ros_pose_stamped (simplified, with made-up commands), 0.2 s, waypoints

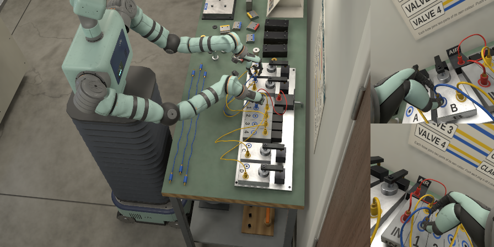R 602 63 97, 6 30 -95, 98 -17 0, 11, tips 13 22 104, 13 56 105, 6 37 61. L 585 225 96, 9 -30 -95, -95 -31 1, 11, tips 13 -22 104, 13 -56 105, 6 -36 62. Base. Camera 687 -1132 1615, -20 56 -80, 98 16 -13
right_pose: {position: {x: 0.6016, y: 0.0634, z: 0.0972}, orientation: {x: -0.756, y: -0.635, z: -0.122, w: 0.099}}
right_gripper: {position: 0.0115}
right_thumb: {thumb_x: 0.0125, thumb_y: 0.0225, thumb_z: 0.1042}
right_index: {index_x: 0.0128, index_y: 0.0563, index_z: 0.1054}
right_middle: {middle_x: 0.0057, middle_y: 0.0368, middle_z: 0.0607}
left_pose: {position: {x: 0.5852, y: 0.2253, z: 0.0962}, orientation: {x: 0.800, y: -0.579, z: 0.126, w: 0.096}}
left_gripper: {position: 0.0110}
left_thumb: {thumb_x: 0.0127, thumb_y: -0.0224, thumb_z: 0.1041}
left_index: {index_x: 0.0128, index_y: -0.0556, index_z: 0.1052}
left_middle: {middle_x: 0.0055, middle_y: -0.0364, middle_z: 0.0622}
base: {forward: 0.0000, left: 0.0000, turn_left: 0.000}

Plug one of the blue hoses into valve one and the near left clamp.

right_pose: {position: {x: 0.6016, y: 0.0635, z: 0.0970}, orientation: {x: -0.756, y: -0.635, z: -0.122, w: 0.099}}
right_gripper: {position: 0.0078}
right_thumb: {thumb_x: 0.0125, thumb_y: 0.0255, thumb_z: 0.1042}
right_index: {index_x: 0.0128, index_y: 0.0523, index_z: 0.1054}
right_middle: {middle_x: 0.0047, middle_y: 0.0366, middle_z: 0.0622}
left_pose: {position: {x: 0.5854, y: 0.2259, z: 0.0962}, orientation: {x: 0.800, y: -0.580, z: 0.125, w: 0.091}}
left_gripper: {position: 0.0078}
left_thumb: {thumb_x: 0.0127, thumb_y: -0.0254, thumb_z: 0.1041}
left_index: {index_x: 0.0128, index_y: -0.0526, index_z: 0.1052}
left_middle: {middle_x: 0.0047, middle_y: -0.0371, middle_z: 0.0623}
base: {forward: -0.0001, left: 0.0000, turn_left: 0.000}
